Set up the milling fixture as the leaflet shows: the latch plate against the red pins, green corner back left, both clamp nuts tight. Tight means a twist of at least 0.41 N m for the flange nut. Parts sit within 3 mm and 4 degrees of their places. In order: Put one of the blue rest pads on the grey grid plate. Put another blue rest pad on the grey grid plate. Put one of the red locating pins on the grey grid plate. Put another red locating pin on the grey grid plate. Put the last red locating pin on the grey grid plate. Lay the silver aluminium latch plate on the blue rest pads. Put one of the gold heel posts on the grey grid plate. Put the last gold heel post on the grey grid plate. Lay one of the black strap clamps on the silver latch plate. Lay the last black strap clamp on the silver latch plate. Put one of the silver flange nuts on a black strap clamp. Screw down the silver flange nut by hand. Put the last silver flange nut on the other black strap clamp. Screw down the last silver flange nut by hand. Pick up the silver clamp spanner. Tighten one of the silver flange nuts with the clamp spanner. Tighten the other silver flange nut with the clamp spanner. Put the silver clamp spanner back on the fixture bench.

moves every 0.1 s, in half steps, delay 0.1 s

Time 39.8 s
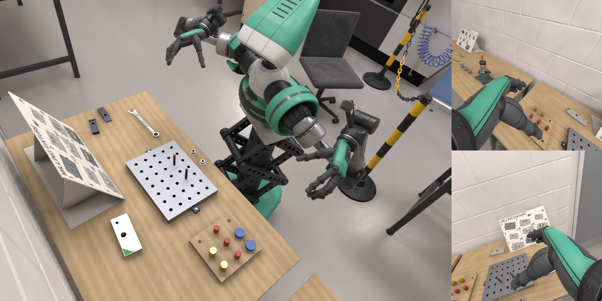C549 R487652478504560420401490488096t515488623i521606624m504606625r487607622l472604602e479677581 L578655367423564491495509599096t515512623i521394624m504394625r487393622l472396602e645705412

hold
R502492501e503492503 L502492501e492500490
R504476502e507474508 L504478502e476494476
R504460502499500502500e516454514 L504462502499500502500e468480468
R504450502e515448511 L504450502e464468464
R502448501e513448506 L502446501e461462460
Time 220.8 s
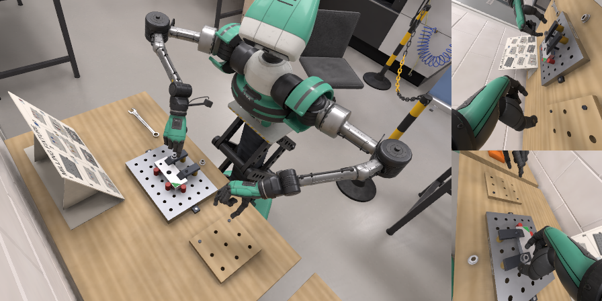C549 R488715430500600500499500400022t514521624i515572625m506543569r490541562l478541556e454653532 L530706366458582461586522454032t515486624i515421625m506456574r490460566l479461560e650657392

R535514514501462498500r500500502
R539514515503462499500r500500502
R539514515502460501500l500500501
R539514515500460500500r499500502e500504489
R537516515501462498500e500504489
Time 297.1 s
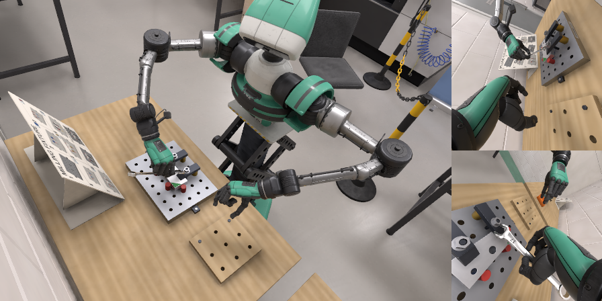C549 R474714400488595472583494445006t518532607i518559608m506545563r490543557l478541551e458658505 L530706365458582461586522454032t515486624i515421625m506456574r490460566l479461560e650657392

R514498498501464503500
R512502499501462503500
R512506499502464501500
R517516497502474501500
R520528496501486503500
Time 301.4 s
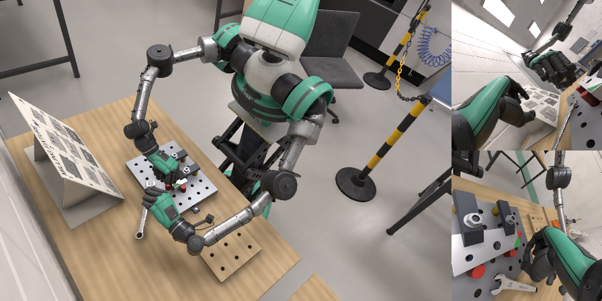C549 R479722397497595470597496477000t518540607i519552608m506543574r490540566l479539560e462665495 L470714376428548550528586457015t515474624i515432626m506456574r490460566l478461560e573696386

Rm500500497r500500497
Ri501497498l500500497
Rm500500497r500500497
Rm500500498r500501498l500501498
Ri500498499 L501502498499498497500
Rt500498501i499503500m500500501r500500501l501500500 L499514493498492486500
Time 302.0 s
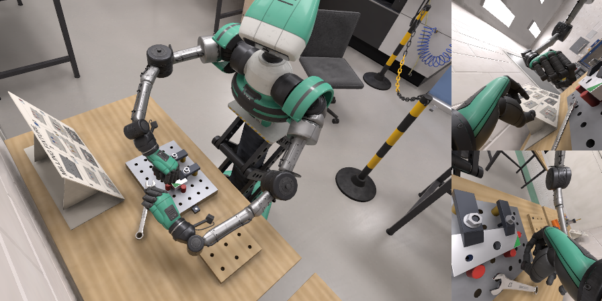C549 R479722397497595470597496477000t517540606i520551608m506543570r490540562l478540556e462665495 L469714376428549550528586457015t515474624i515432626m506456574r490460566l478461560e573696386

Rt500491500i498512500m500500502r500500502l501499502 L499524487495484476500e529512493
Rt500489500i498516500m500500505r500499503l501498503 L500530480493480471500
Rt500488501m500500502r500500502 L499532478493480471500
Ri499507500m500500502r500500502l500500502 L498532479493480471500
Rt500497500r500500502 L497532481492480468500
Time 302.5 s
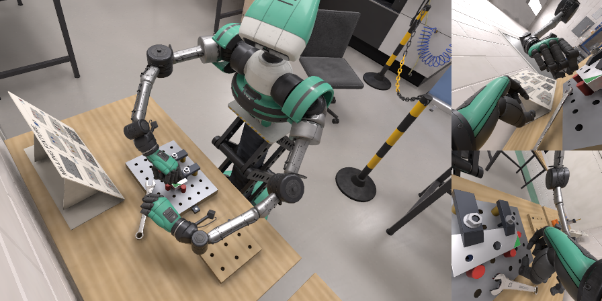C549 R479722397497595470597496477012t517528607i517567608m506543573r490540565l479538559e462666495 L469722370435567537553574459015t515474624i515432626m506456574r490460566l478461560e581697384

L497530483492480468500
L495528487493482471500
L494532489496488480500
L493536492497494492500
L488532497
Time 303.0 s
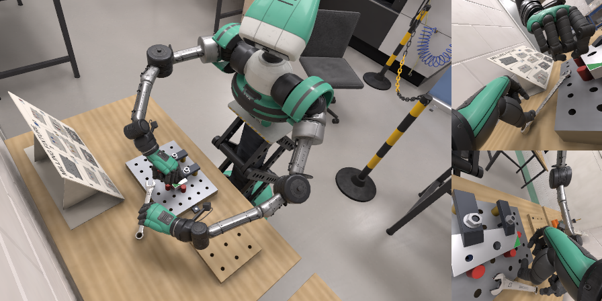C549 R479722397497595470597496477015t517526606i517568608m506543574r490540566l479539560e462665495 L469731366449582525574557465015t515474624i515432626m506456574r490460566l478461560e581695383

L485526500
L480514500
L478504501
L478498501
L478500501
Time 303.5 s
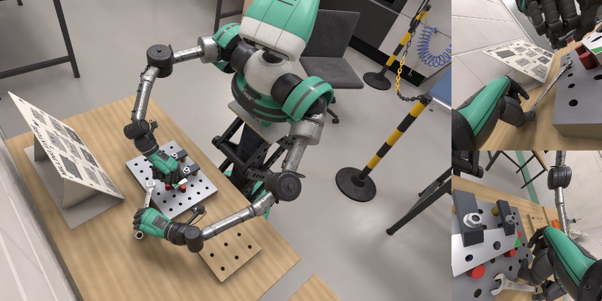C549 R479722397497595470597496477015t517526606i517568608m506543574r490540566l479539560e462665495 L464736366449582525574557465016t515475624i515432626m506456574r490460566l478461560e574695385

L478500501
L478498501
L477498503
L477498503
L479500504
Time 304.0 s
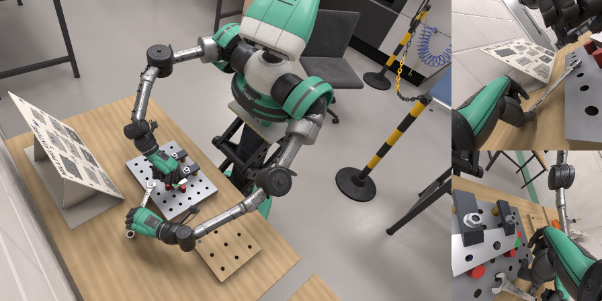C549 R479722397497595470597496477015t517526606i517568608m506543574r490540566l479539560e462665495 L458736366449582525574557465016t515475624i515432626m506456574r490460566l478461560e565692388

L484498502
L507486494
L531474485498498499500
L546462475492496499500e573498458
L553450471487496499500e579484456
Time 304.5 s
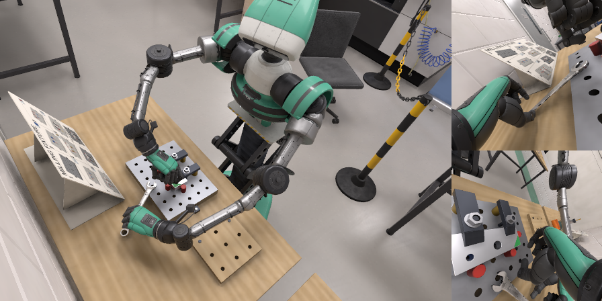C549 R479722397497595470597496477015t517526606i517568608m506543574r490540566l479539560e462666495 L459732364449583523575556465016t515475624i515432626m506456574r490460566l478461560e572692385

L561440466484496497500
L568436465480496495500
L581442475477494496500
L592450491477494496500
L600462508476494496500
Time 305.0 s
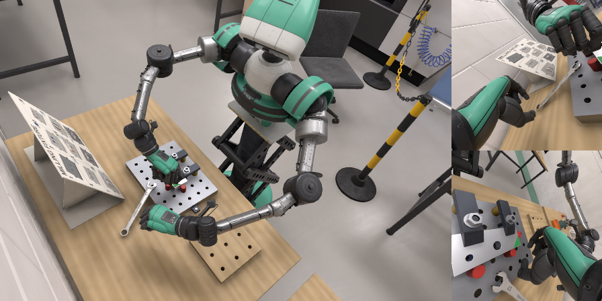C549 R479722397497595470597496477015t517526606i517568608m506543574r490540566l479539560e462665495 L478717355451587504579547460016t515475624i515432626m506456574r490460566l478461560e598684375

L602472517474494495500
L603478524476494496500e619448508
L603482529476494496500e615438517
L602482531476494496500
L601482530477494496500
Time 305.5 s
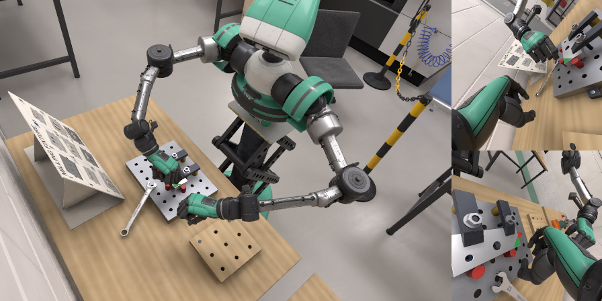C549 R479722397497595470597496477015t517526606i517568608m506543574r490540566l479539560e462666495 L506710360455587480583533455016t515475624i515432626m506456574r490460566l478461560e630669379

L600482527477496496500
L591486526479496497500
L569490518484496497500
L545492512490498498500
L520496505495498498500
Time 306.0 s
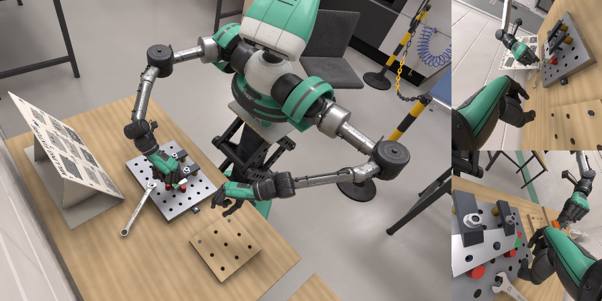C549 R479722397497595470597496477015t517526606i517568608m506543574r490540566l479539560e462666495 L527706365458582462586523454016t515475624i515432626m506456574r490460566l478461560e647655389

L504500500
hold
hold
B501500500
B506500500
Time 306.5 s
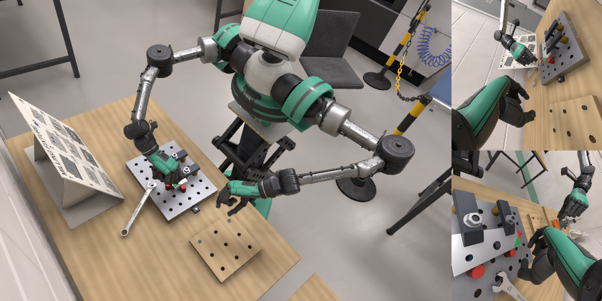C549 R479722397497595470597496477015t517526606i517568608m506543574r490540566l479539560e462666495 L530706366459582460586521455016t515475624i515432626m506456574r490460566l478461560e649652392

B515500500
B524500500
B529500500
B530500500
B526500500
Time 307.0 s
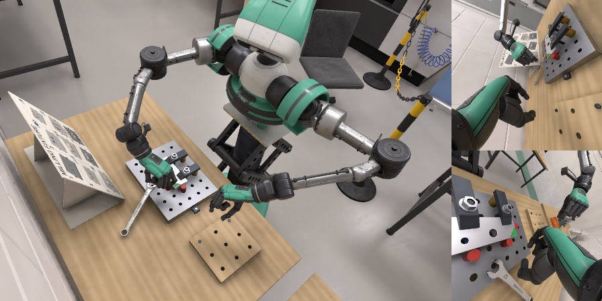C549 R471722390497595470597496477015t517526606i517568608m506543574r490540566l479539560e453666487 L522706358459582460587521455016t515475624i515432626m506456574r490460566l478461560e640652383

B519500500
hold
hold
hold
hold
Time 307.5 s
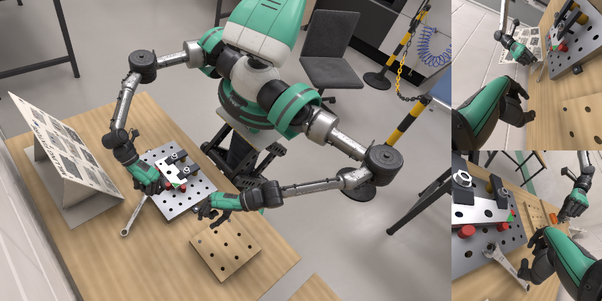C549 R466722386497595470597496477015t517526606i517568608m506543574r490540566l479539560e449666484 L517706355459582460586521454016t515475624i515432626m506456574r490460566l478461560e636652380

hold
hold
hold
hold
R488514492502504496500
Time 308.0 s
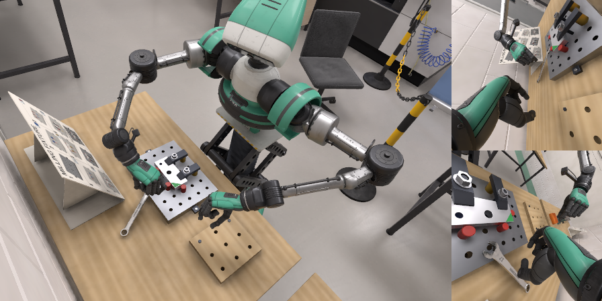C549 R466722386497595470597496477015t517526606i517568608m506543574r490540566l479539560e449666484 L517706354459582460586521455016t515475624i515432626m506456574r490460566l478461560e636652380

R474532480502510490500t500501500i500499500
R463548470505514485500
R461552469506516483500
R472546479502510490500
R485534489499504497500
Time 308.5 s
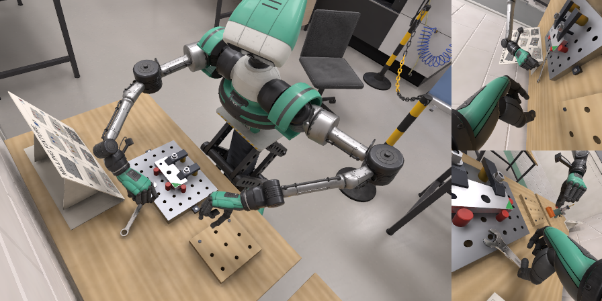C549 R459731381504596473594487468013t517527606i517567608m506543574r490540566l479539560e455673476 L517706354459582460587521455016t515475624i515432626m506456574r490460566l478461560e636652380

R495518496
hold
hold
hold
hold
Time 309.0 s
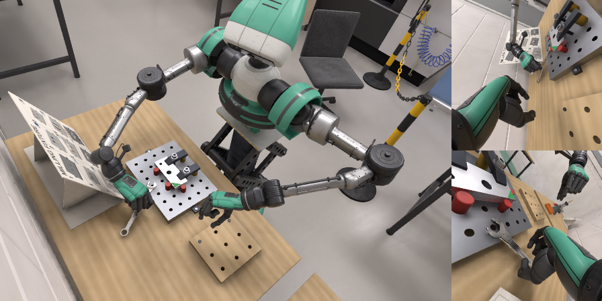C549 R458736379505596473593486467013t517527606i517567608m506543574r490540566l479539560e458676473 L517706355459582460586521455016t515475624i515432626m506456574r490460566l478461560e636652380

hold
hold
R497500501
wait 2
R500498500
hold
R500500500
R504508502
R505516502501500498500
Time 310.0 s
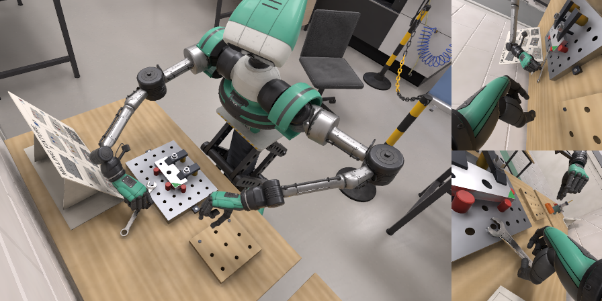C549 R457736379505596473593486467013t517527606i517567608m506543574r490540566l479539560e458676473 L517706355459582460586521454016t515475624i515432626m506456574r490460566l478461560e636652380

R505518504
R505516504
R503510503
hold
hold
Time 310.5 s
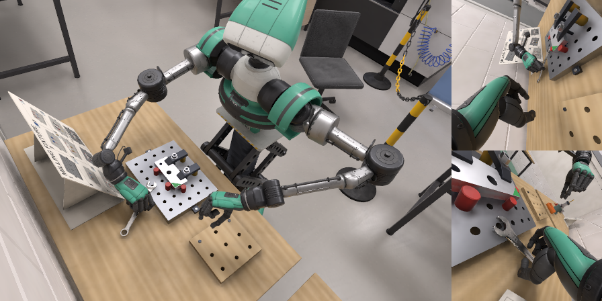C549 R458740380506596473593485467013t517527606i517567608m506543574r490540566l479539560e458678474 L517706355459582460586521454016t515475624i515432626m506456574r490460566l478461560e636652380

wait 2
R500500500498502499500t500504500i501495500
hold
Ri501495500
Rt500502500i500495500
Rt500502500i500495500
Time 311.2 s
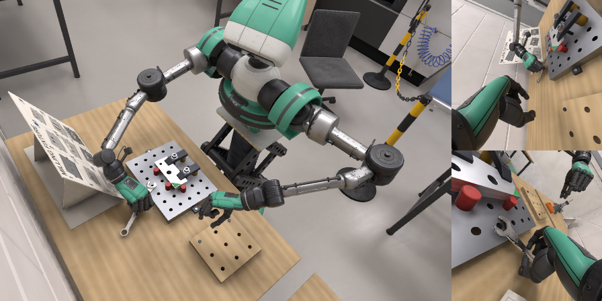C549 R458740380506596472593484466006t517531607i518561608m506543574r490540566l479539560e458678474 L517706355459582460586521454016t515475624i515432626m506456574r490460566l478461560e636652380

Rt500497500i500495500
Rt500500499i500498499r500500499
Rt501504498i501497497m500501498r500500497l500500498
Rt501508497i501496497m500500497
Rt500506497m500500497r500500497l501500497
Rt500506497i501493497m500500497r500500497
Rt500506498m500500497l501501497
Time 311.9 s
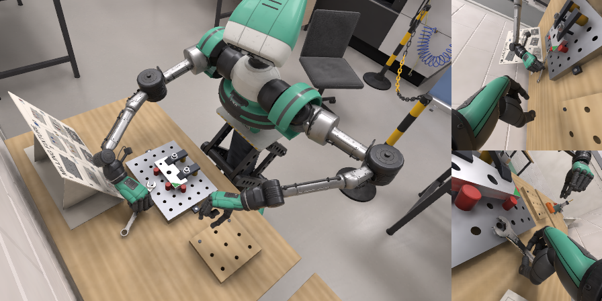C549 R458740380506596472593484466004t518532606i518559607m507543571r490540563l479539558e458678474 L517706355459582460586521454016t515475624i515432626m506456574r490460566l478461560e636652380

Rm500500497r500500497
Rm500500497r500500497l500500498
Rm500500497l500500498
Rm500500497r499501497l500500498
R500498500
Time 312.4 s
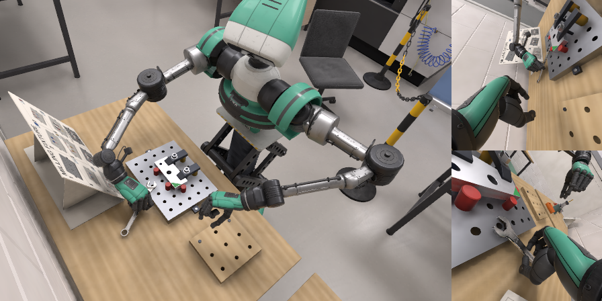C549 R458740380506596472593484466004t518533606i518559608m507544565r490540558l479540553e458678474 L517706355459582460586521454016t515475624i515432626m506456574r490460566l478461560e636652380

R500488500m500501498l500501498
R502474501e490480508
R505456504498498504500m500501498r500501499l500501499
R507442510498496505500
R511430514495494506500
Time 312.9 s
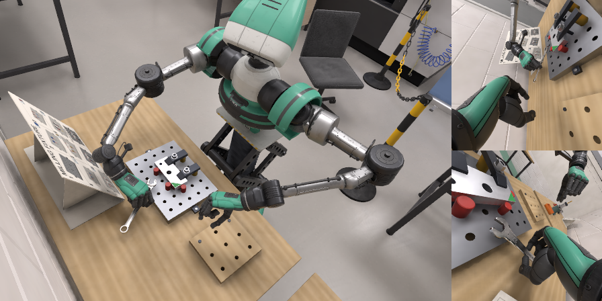C549 R459734380504596471593486467005t518533607i518559608m507545563r490541557l478541551e456675476 L517706354459582460586521454016t515475624i515432626m506456574r490460566l478461560e636652380

R516428518494494508500r500502499l500501499
R533442530494494508500e469462550
R550462544494492508500e468468560
R559482553492492507500e471478564
R561494554493494506500
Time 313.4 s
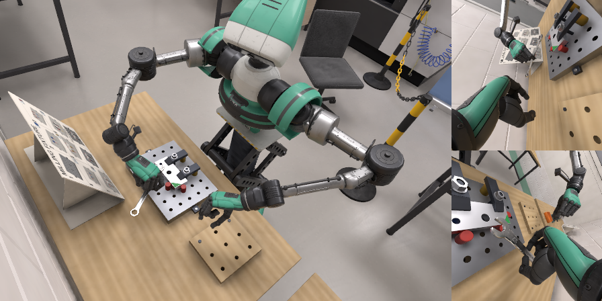C549 R469719389498594465596492474005t518533607i518559608m507545562r490543556l478542550e446665491 L517706355459582460586521454016t515475624i515432626m506456574r490460566l478461560e636652380

R553502548496494505500
R542508539496494505500
R527516523
R514522513
R506516505
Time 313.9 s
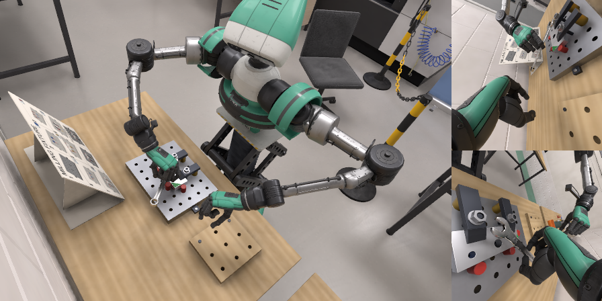C549 R479722398496592462597495477005t518533607i518559608m507545562r490543556l478542550e443665499 L517706355459582460586521454016t515475624i515432626m506456574r490460566l478461560e636652380

hold
hold
hold
hold
hold
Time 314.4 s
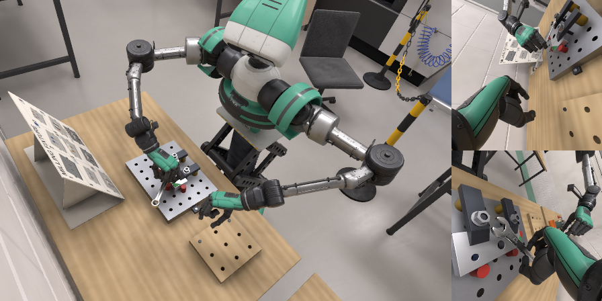C549 R479723398496592462597494477005t518533607i518559608m507545562r490543556l478542550e443666499 L517706355459582460586521455016t515475624i515432626m506456574r490460566l478461560e636652380

hold
R500502504501502503500
R500506509
R499504513501502503500e497490512
R499502513e497490512
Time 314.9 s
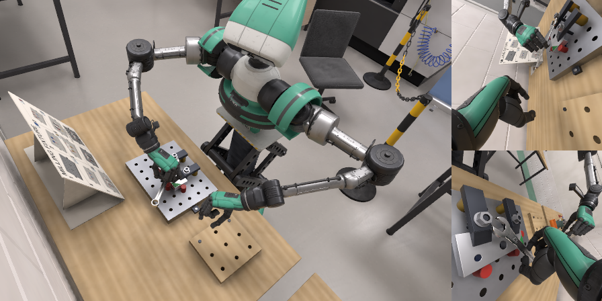C549 R479724399494593463597496476005t518533607i518559608m507545562r490543556l478542550e443665500 L517706355459582460586521455016t515475624i515432626m506456574r490460566l478461560e636652380

R500500511
R499500508500502500500
R493498506500506500500
R487498505500510500500
R484498506500516500500
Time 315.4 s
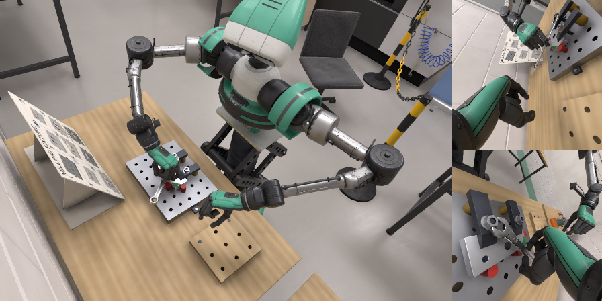C549 R477724401493593463596496473005t518533607i518559608m507545562r490543556l478542550e443664503 L517706355459582460586521454016t515475624i515432626m506456574r490460566l478461560e636652380

R484498506500518500500
R486500507500518500500
R488500508500516500500
R491500509500512500500
R496500509500508500500
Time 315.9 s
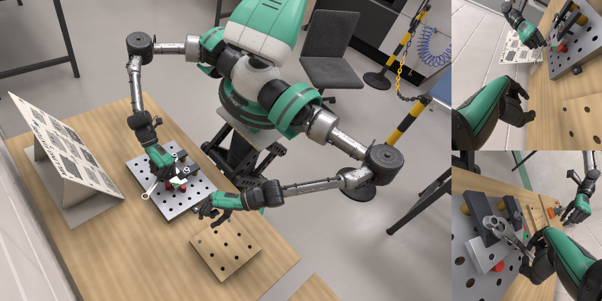C549 R473725403488593464591496459005t518533607i518559608m507545562r490543556l478542550e442662507 L517706354459582460586521454016t515475624i515432626m506456574r490460566l478461560e636652380

R498498510500506500500
R499498508500504500500
R499500508500504500500
R500500511
R501498512500502500500
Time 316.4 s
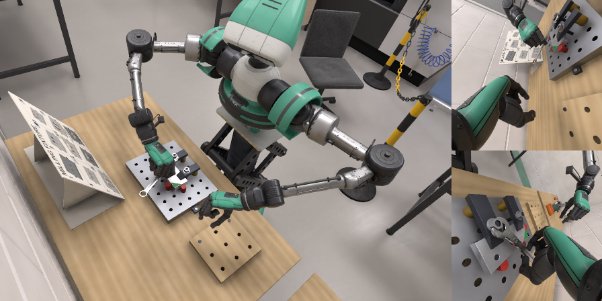C549 R473725405486593465589496454005t518533607i518559608m507545562r490543556l478542550e441661510 L517706355459582460586521454016t515475624i515432626m506456574r490460566l478461560e636652380

R500498509
Re500490500
R502500501
hold
hold
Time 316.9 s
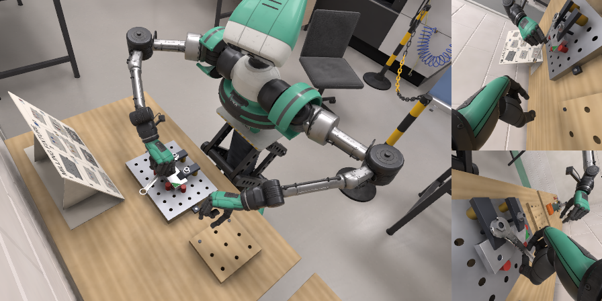C549 R473725407486593465589496454005t518533607i518559608m507545562r490543556l478542550e441660511 L517706355459582460586521455016t515475624i515432626m506456574r490460566l478461560e636652380

R491498505500514500500
R482498510500526500500
R479498513500532500500
R478500514499532502500
R477500516499532502500
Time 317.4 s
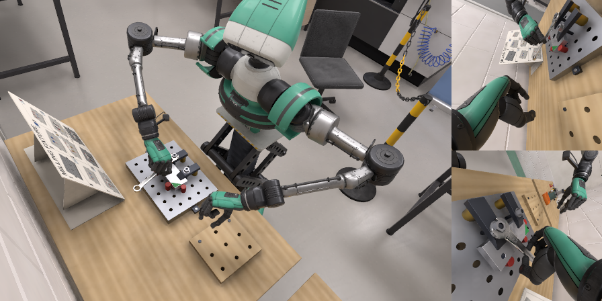C549 R468725409478592469577496436005t518533607i518559608m507545562r490543556l478542550e441655515 L517706355459582460586521455016t515475624i515432626m506456574r490460566l478461560e636652380

R479498517500532500500
R481498518500532500500
R483498519500532500500e502482521
R483498519500532500500
R485498519500532500500
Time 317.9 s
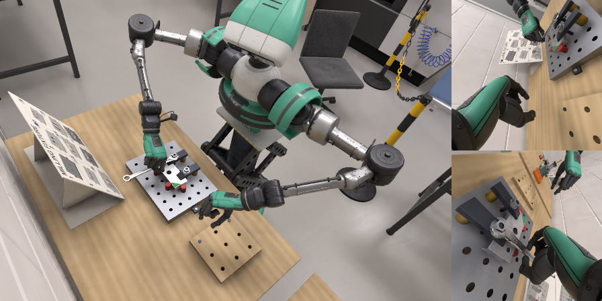C549 R463725414470592476555496416005t518533607i518559608m507545562r490543556l478542550e442651520 L517706354459582460586521454016t515475624i515432626m506456574r490460566l478461560e636652380

R486500522500532500500
R486500522500532500500
R485500524500532500500
R487498525499530502500
R489498526499530502500
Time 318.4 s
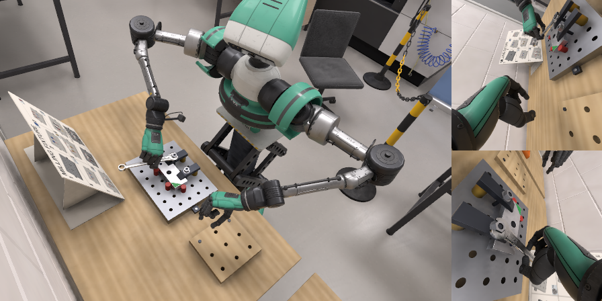C549 R460725419465592484531496405005t518533606i518559608m507545562r490543556l478542550e441655525 L517706354459582460586521455016t515475624i515432626m506456574r490460566l478461560e636652380

R490500526498532499500
R492500527498532499500
R493498525500530500500
R494500517502518501500
R496500509
